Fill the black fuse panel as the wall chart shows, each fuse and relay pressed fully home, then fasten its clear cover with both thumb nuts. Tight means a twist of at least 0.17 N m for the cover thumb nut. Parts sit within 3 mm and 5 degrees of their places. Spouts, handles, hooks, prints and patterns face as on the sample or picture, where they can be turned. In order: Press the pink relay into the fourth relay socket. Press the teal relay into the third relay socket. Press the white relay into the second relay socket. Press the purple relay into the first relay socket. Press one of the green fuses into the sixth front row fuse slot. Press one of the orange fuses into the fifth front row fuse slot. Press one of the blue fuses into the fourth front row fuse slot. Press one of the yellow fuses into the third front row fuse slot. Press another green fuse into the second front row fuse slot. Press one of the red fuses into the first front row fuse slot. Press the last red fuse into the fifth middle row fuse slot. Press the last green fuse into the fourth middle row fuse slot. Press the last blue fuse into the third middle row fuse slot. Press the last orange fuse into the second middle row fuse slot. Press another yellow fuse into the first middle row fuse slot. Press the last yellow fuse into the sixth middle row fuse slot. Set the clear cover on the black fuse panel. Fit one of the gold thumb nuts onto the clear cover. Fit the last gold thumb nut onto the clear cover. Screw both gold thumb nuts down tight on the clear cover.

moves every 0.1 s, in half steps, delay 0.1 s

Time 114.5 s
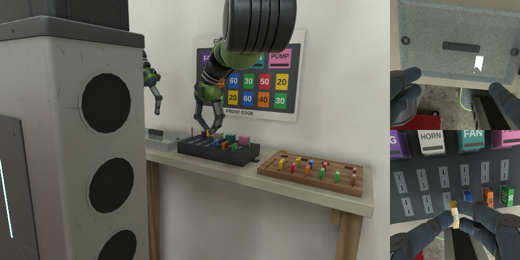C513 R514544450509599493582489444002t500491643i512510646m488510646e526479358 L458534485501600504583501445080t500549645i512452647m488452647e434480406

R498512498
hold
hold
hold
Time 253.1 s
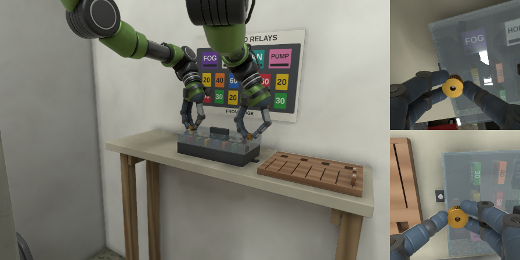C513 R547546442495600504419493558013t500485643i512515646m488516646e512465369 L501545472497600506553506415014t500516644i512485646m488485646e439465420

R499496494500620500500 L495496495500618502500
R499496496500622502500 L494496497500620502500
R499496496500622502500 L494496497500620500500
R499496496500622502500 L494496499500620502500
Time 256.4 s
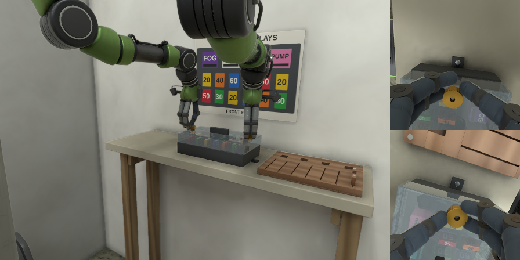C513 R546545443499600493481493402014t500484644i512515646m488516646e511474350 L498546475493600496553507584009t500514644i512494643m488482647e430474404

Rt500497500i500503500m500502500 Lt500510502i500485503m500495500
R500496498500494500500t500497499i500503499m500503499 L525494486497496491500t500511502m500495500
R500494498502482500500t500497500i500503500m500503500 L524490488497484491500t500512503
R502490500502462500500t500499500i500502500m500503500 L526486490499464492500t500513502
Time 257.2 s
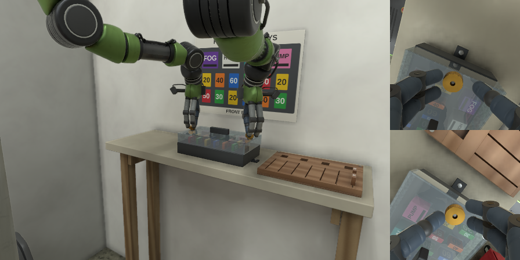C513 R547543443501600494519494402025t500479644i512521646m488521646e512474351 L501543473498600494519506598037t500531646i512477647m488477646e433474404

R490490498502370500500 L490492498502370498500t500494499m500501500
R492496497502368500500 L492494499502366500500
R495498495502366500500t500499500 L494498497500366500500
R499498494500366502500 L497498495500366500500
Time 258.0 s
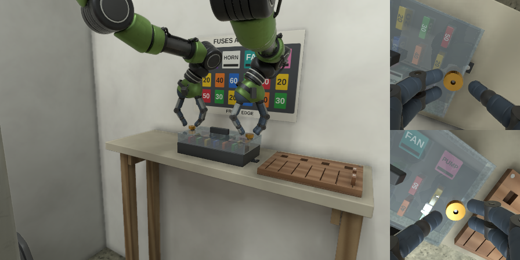C513 R546542442506600501598494518029t500476645i512523646m488523646e522464368 L500542473506600500402506520030t500525645i512477647m488477646e448463415

R499498494500366500500 L497498493498366500500
R501496494498366500500 L499498494500366500500
R501498494498366500500 L499496494498366500500
R501496494498366500500 L499496494498366500500
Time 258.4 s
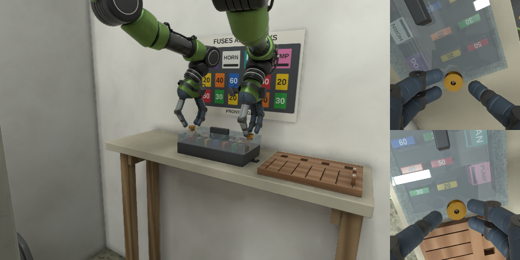C513 R546542442503600506556494583029t500476645i512523646m488523646e522458376 L500543472505600504417507444030t500525645i512477647m488477646e452457423

R503496496498366500500 L501496496498366500500
R503496496498364500500 L503498494498366500500
R503498496498364500500 L501498496498364500500
R502498498500364498500 L503498494498364500500
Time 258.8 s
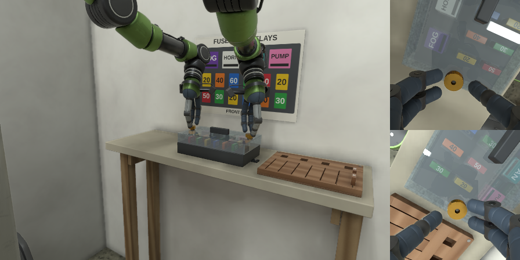C513 R547542442498600506480494598029t500476645i512523646m488523646e518458377 L501542472501600506482506402030t500525645i512477647m488477646e448458425

R502496498500366498500 L503496496498366500500
R502498500500366498500 L504496499498366498500
R502498500500366498500 L502498500500366498500
R502498502500366498500 L502498500500364498500
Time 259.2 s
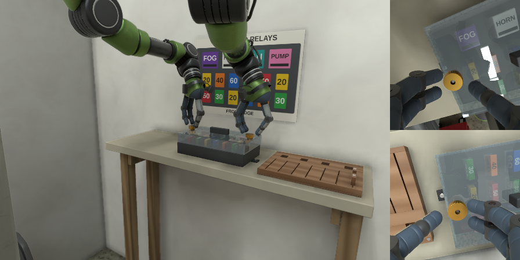C513 R547542442495600503416494554029t500476645i512523646m488523646e512465369 L501542472497600505558506419030t500525645i512477647m488477646e439465420

R502498502500364498500 L502498500500364498500
R500500502500368498500 L502500502500370498500
R498504500500380500500 L500502502500382500500
R498508500502400500500 L500508500500400500500
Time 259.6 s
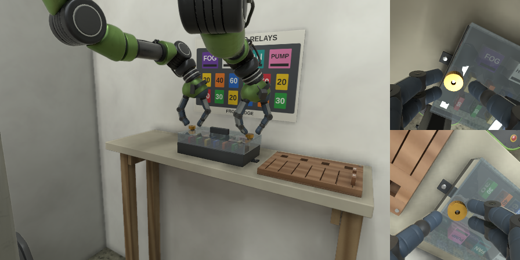C513 R547542443494600498403494478029t500476645i512523646m488523646e509471359 L501542473494600501599506484030t500525645i512477647m488477646e432472411

R498512500502418500500 L498512500500418500500
R500512500502438500500 L500514500500438500500
R498510498500458500500 L498512500500458500500
R498506498500476500500 L498506500502474500500
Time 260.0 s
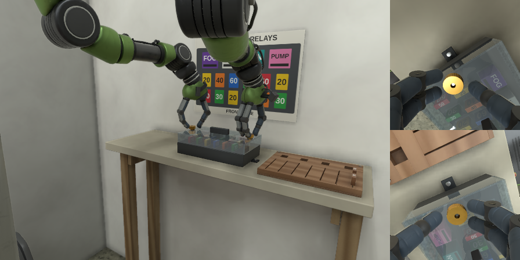C513 R547544443495600496424493436029t500476645i512523646m488523646e509474353 L501544473494600498595506531030t500525645i512477647m488477646e430474406

hold
hold
hold
hold
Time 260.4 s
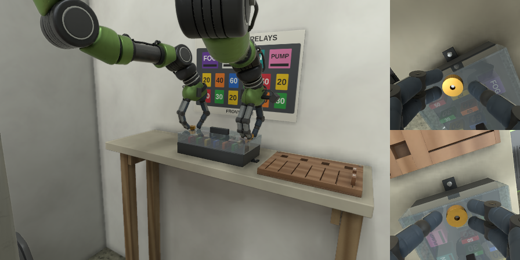C513 R547545443495600495429494430029t500476645i512523646m488523646e509474352 L501545473494600498592506538030t500524645i512477647m488477646e429474405

hold
R498500500t500503500i500497500m500496500 L498502498t500496500i500504500m500503500
Rt500511500i500489500m500489500 Lt500488500i500512500m500511500
Ri500489500m500489500 Li500512500m500511500
Rt500502500i500499500m500499500 L498502498t500497499i500503499m500502499
Rt500506497i500496498m500494497 Lt500489494i500509495m500509496
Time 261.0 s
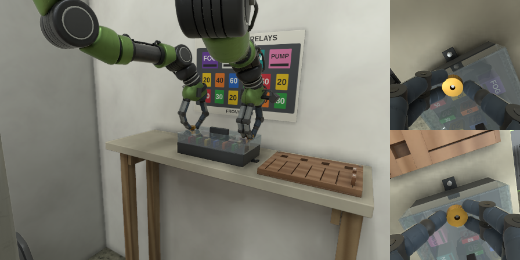C513 R547545443495600495429494430016t500483645i512516647m488517647e509474352 L501545473494600498592506538016t500517646i512484648m488483647e429474405

Rt500519490i500486493m500484492 Lt500477487i500518490m500518491
Rt500530482i500477488m500475488 Lt500471483i500524488m500523489
R500498498t500528483i500478489 Lm500523489
R500498498500512500500t500528484i500476489m500475488 L499498496500504500500t500472484i500524489m500525488
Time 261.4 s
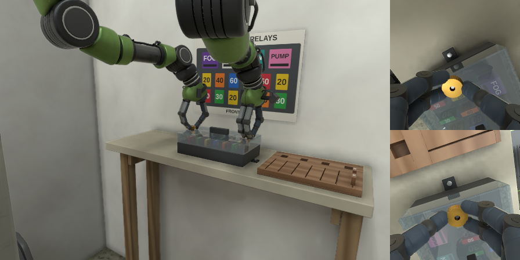C513 R547545443495600495429493430013t500485643i512515645m488516646e509474352 L501546473494600498592506538013t500515643i512485645m488484646e429474405

R502496498500526500500t500527485 L499498496500510500500t500473485
R503496496500548498500 L499498496500518500500
R503496496502568498500 L501498496500526500500
R503496494502590498500 L501498496500534500500
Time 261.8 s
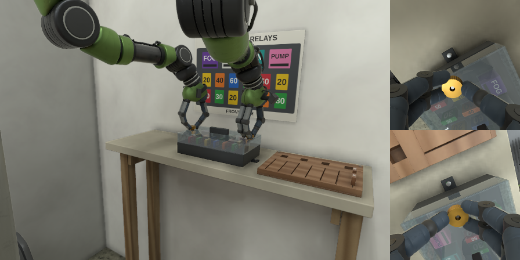C513 R547545443494600496420493440013t500486643i512515646m488516646e509473353 L501546473494600498594506533012t500515643i512486645m488484645e430474406

R503496494500606498500 L499498496500540500500
R501496494500616498500 L499498496500542500500
R501496492498618498500 L499498496500542500500
R499496492500616498500 L499498496500544500500
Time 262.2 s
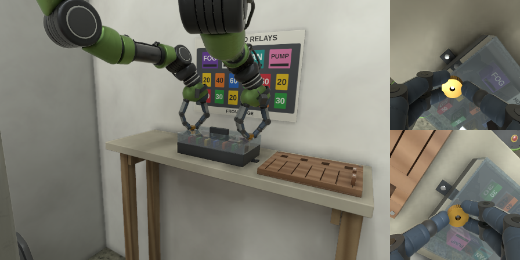C513 R547546443493600500400493494012t500486643i512516646m488515646e510471360 L501546473493600500599507513012t500514643i512486645m488484645e430473408

R499496492498616500500 L499498496500544500500
R499496494498616500500 L499498494500544500500
R497496493498616500500 L499498496500542500500
R497496493500616500500 L497498495500544500500
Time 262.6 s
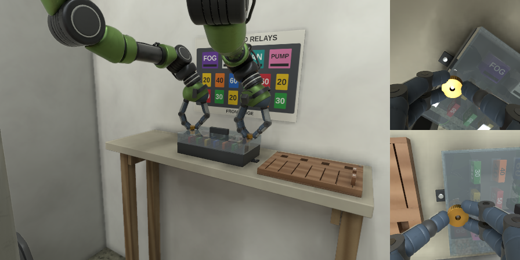C513 R547546442495600504419494559012t500486643i512516646m488515646e512465370 L502546473493600501599507487012t500514643i512486645m488484645e432472410

R497496493500616500500 L497498495500544500500
R497496495500618502500 L497498495500544500500
R497496495500618502500 L497498495498542500500
R496496497500616502500 L497498495498542500500
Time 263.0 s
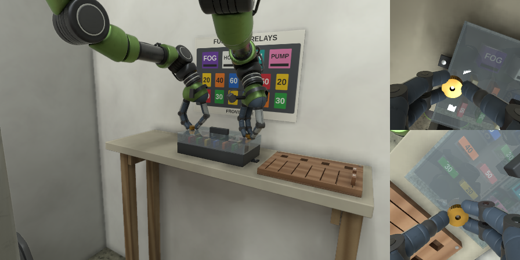C513 R546546442499600506475494597012t500486643i512516646m488515646e517458378 L502546473494600503592507463012t500515643i512486645m488484645e433471413

R496496497500612502500 L497498495500542500500
R496496499500604502500 L497498495500540500500
R496496499502596500500 L497498495500536500500
R498496500502584500500t500526486i500475488 L497498495500530500500
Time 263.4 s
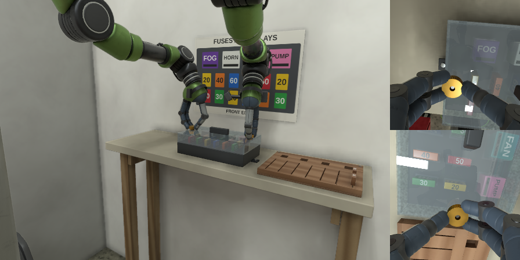C513 R546546442503600505540494592012t500486643i512515646m488515646e522455380 L501546472495600504581507441012t500515643i512486645m488484645e435469415

R498496500502576500500 L496498497500528500500
R498496500502568502500 L496498497500526500500
R498498500502566502500 L496498497500524502500
R498498500502564500500 L496498497500524502500
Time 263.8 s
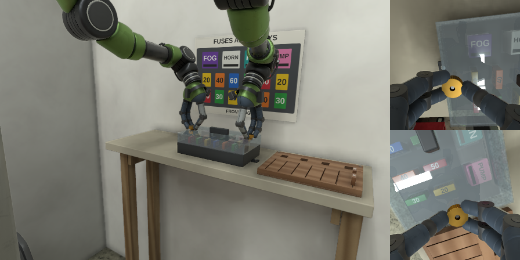C513 R546546442506600504576493564012t500485643i512515646m488515646e523457377 L501546472496600505570506428012t500515643i512486645m488485645e437467417

R498496500502566500500 L496498497500524500500
R500496500502566500500 L496498497500524500500
R500498498502566500500 L496498497500524500500
R500498498502566500500t500527485i500478489m500474488 L496498497502526500500
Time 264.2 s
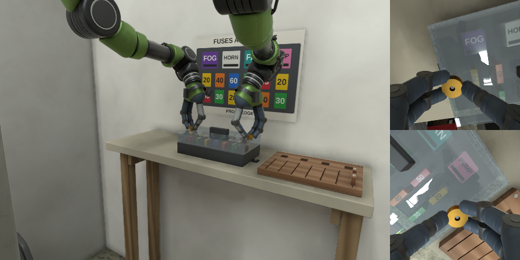C513 R545546442507600501594493532012t500485643i512513645m488515646e523460373 L501546472497600505560506420012t500515643i512486645m488485645e438466419

R501498496502566500500 L496498497502526500500
R501498496502566500500 L496498497502526500500
R501498496502568500500i500481490m500473486 L496498497500524502500
R501498496502568500500 L496498497500526502500
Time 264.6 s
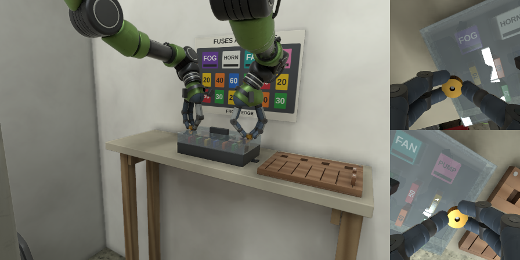C513 R545546443507600499600493496012t500485643i512512645m488516646e522464368 L501546472498600506548507412012t500515643i512486645m488485645e440465420

R501498496502568500500 L496498497500526502500
R501498496502568500500 L496498497502526500500
R499498494502566500500i500484492m500471485 L494498497502526500500
R497498491502554500500i500487493 L496498497502520500500
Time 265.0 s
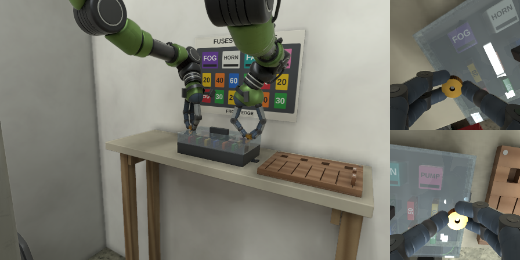C513 R546546444507600497591493459010t500485643i512508643m488517646e520467363 L501546472498600506535506407012t500515643i512486646m488485645e441463422

R495498491502538500500 L496498499500516500500
R495498491500522500500i500490495m500469485
hold
L500498500502502500500
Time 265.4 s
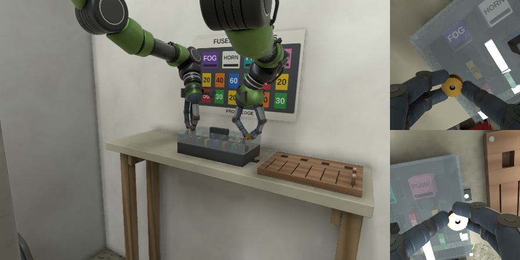C513 R546546444506600496578493438009t500485643i512505643m488518646e518469359 L501546472499600506526506404012t500515643i512485646m488486645e442463422

Lt500473486i500526487
Ri500493496m500468484
hold
L500498498502506500500
L498498498502514500500
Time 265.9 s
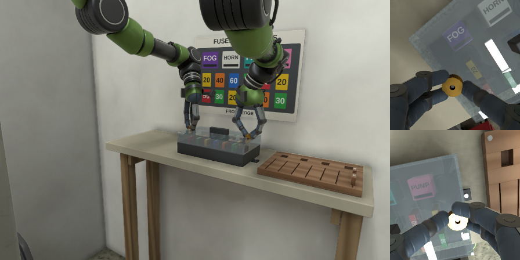C513 R546546444506600495577492437009t500486643i512505643m488518646e518469359 L501546472499600506526506404012t500515643i512485646m488486645e442463422

L498498498502524500500
L498498498500532500500
L500498498500534500500
L500498498502528500500m500521490
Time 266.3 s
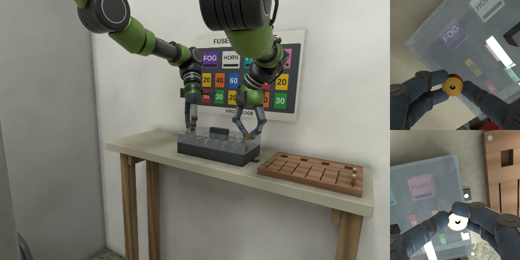C513 R546546444506600495577492437009t500486643i512505643m488518646e518469359 L500546472499600506513506401012t500515643i512484646m488487645e443462423

Ri500494497m500468483 L500498498502518500500
hold
hold
hold
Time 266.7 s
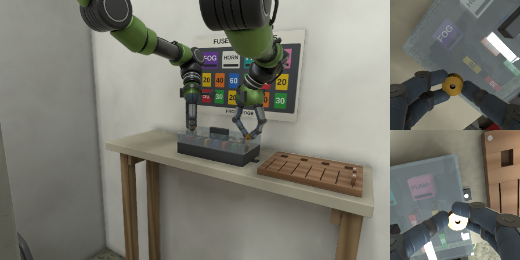C513 R546546444506600495577492437009t500486643i512505643m488518646e518469359 L500546472500600506505506400012t500515643i512483646m488488645e445461424

L502498498502512500500
L502498498502520500500i500528486m500519491
L502498498502532500500
L502498498502536498500
Ri500495497m500467482 L502498498502532498500
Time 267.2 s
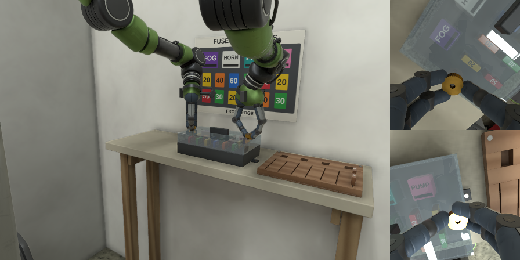C513 R546546444506600495577492437009t500486643i512505643m488518646e518469359 L500546472500600506497506400012t500515643i512483646m488489644e446460425

L504496499502524498500t500474486i500530485m500515492
L507496497502514500500
L507496497
hold
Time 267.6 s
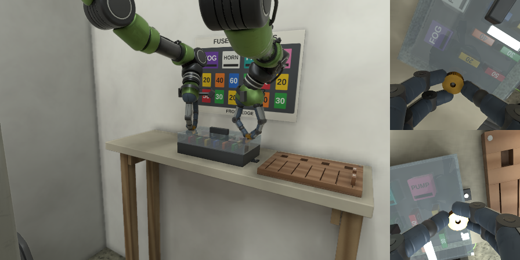C513 R546546444506600495577492437009t500486643i512505643m488518646e518469359 L500546472502600506482506402010t500514643i512482646m488492644e447459425

Lm500513493
hold
Ri500496498m500466481
L507496497502508498500
L507496497502514498500
R496498489 L507496497502524500500i500531484m500512494
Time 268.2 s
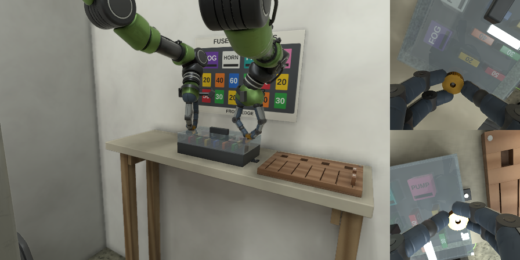C513 R546546444506600495577492437009t500486643i512505643m488518646e518469359 L500546472501600506481506402010t500514643i512482646m488492644e447459425

L507496497502534500500
L507496497502536500500
L507496497502528498500
L507496495502518498500i500532483m500510495
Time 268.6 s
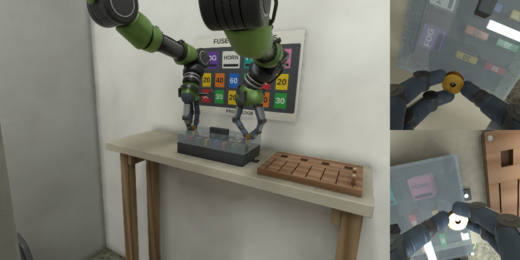C513 R546546444506600495577492437009t500486643i512505643m488518646e518469359 L499546472502600506467506406010t500514643i512482646m488493643e449457426

hold
hold
Li500533483m500508496
Rt500526486i500497499m500465480
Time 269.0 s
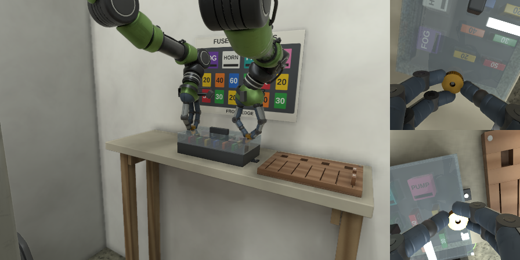C513 R546546444506600495577492437009t500486643i512505643m488518646e518469359 L499546472503600506460506408009t500514643i512482646m488494643e449457426

hold
Rt500520490i500498499m500473486 Lt500480491i500526488m500506497
Rt500507497i500499499m500490496 Lt500493497i500509497m500502499
R496496489t500499500i500501500m500501500 L509494495t500501500i500499500m500499500
Rt500498500i500502500m500502500 Lt500502500i500498500m500498500
Rt500497500i500504500m500502500 Lt500503500i500498500m500496500
Rt500497500i500505500m500503500 Lt500504500i500497500m500496500
R494496489t500486501i500522501m500511500 L509492495502502498500t500515502i500489500m500479502
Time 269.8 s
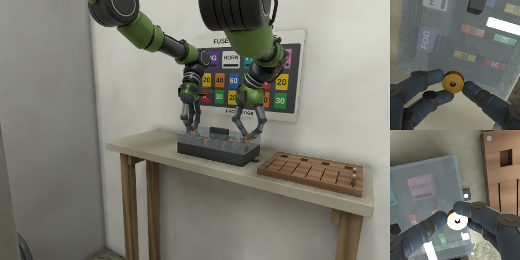C513 R546545444506600495577492437015t500482643i512508644m488521647e518470359 L499546472503600506460506409014t500517643i512479647m488492643e449457426

R496484489t500478502i500535501m500518500 L507480495507502493500t500528502i500478499m500467502
R497468491t500472502i500547499m500524500 L505466495514500488500t500540500i500474499m500458501
R499442494t500471501i500535500m500527500 L497456493522500479500t500532500i500474500m500463500
R498422488t500472500i500526500m500528499 L493454495527500472500t500525500i500474500m500472500
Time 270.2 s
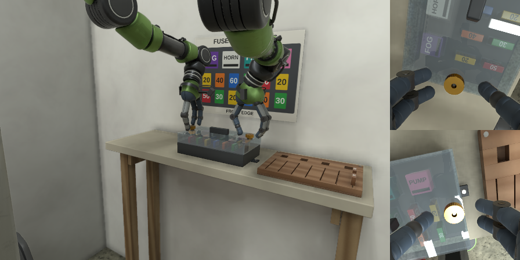C513 R546543442505600495577493436060t500461646i512539646m488538647e517470358 L501543472506599509459511409065t500543645i512460646m488462646e447460423

R496410463t500476500i500518501m500526499 L489458494531500469500t500518501i500474500m500477500
R496410435i500515501m500515500 L485460494532500467500t500510501m500489501
R497420406t500490499m500510499 L468446483532500467500t500508500m500491500
R498436388m500504500 L446430471531500471500t500504500m500496500
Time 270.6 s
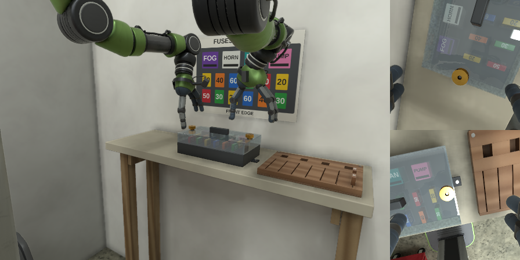C513 R546529437506600496577493436123t500430646i512570646m488570647e515473352 L500536472523594525463532413125t500571646i512428647m488430646e434471410

R496456384 L420426459528498476500
R497472390 L400432453523498483500
R496488410 L394450453515498492500
R496498435 L396466455510498500500
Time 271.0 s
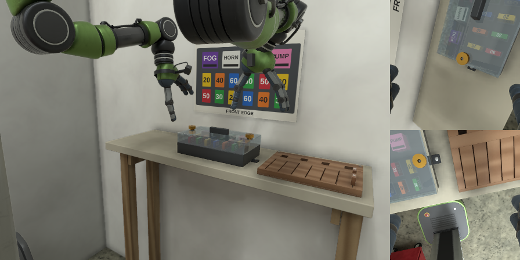C513 R545520419506600496577493436126t500425645i512574647m488574647e510478338 L489524466536584540470552420126t500575646i512426647m488426646e417479393

R498502461 L413484462506498503500
L432496471501498504500
L458502481492500511500
L479504491490500511500
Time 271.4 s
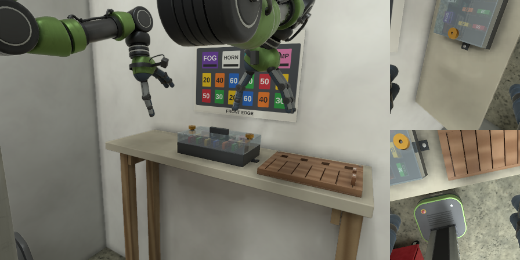C513 R545520410506600496577493437126t500425645i512574647m488574647e507479332 L473520460536582544470555422126t500575646i512426647m488426646e406480381

hold
hold
hold
hold
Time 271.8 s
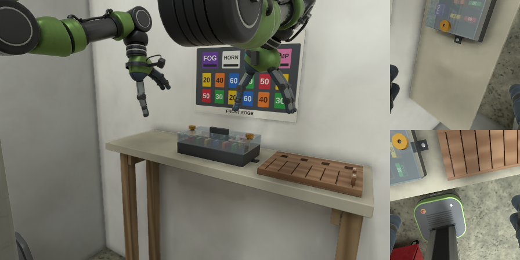C513 R545520410505600495577493437126t500425645i512574647m488574647e507479332 L471521459532585541468550420126t500575646i512426647m488426646e407480382

hold
hold
hold
hold
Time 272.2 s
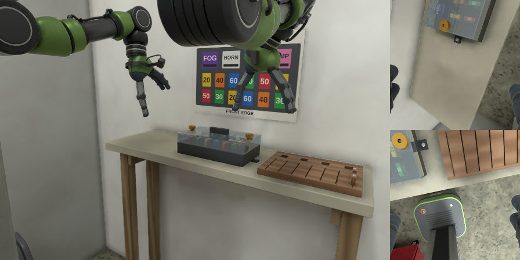C513 R545520410506600495577493437126t500425645i512574647m488574647e507479332 L470520458532585541468550420126t500575646i512426647m488426646e407480382

hold
hold
hold
L498498498
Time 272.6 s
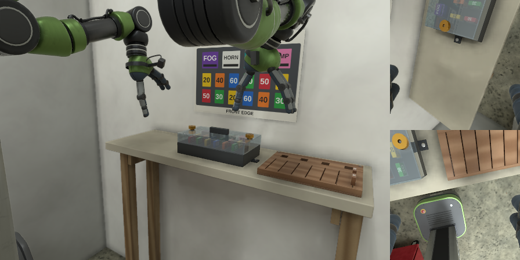C513 R545520410506600495577493437126t500425645i512574647m488574647e507479332 L471521459532585541468550420126t500575646i512426647m488426646e407480382

hold
hold
hold
hold
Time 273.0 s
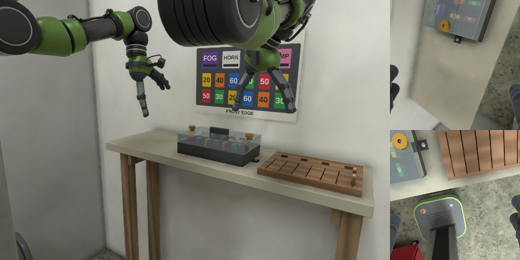C513 R545520410506600495577493437126t500425645i512574647m488574647e507479332 L471520459532585541468550420126t500575646i512426647m488426646e407480382

done
